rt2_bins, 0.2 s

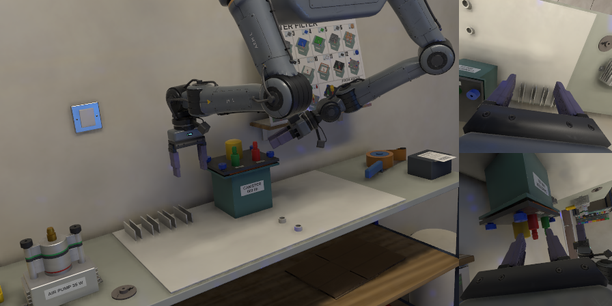R 295 -32 239, 44 79 -43, -87 49 0, 42. L 244 305 238, 0 0 -100, -1 100 0, 76. Base. Camera -977 865 651, 84 -48 -27, -52 -85 -9

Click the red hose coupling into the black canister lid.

0 102 102 136 128 128 128 141 128 128 128 128 128 128 48 128 128 128
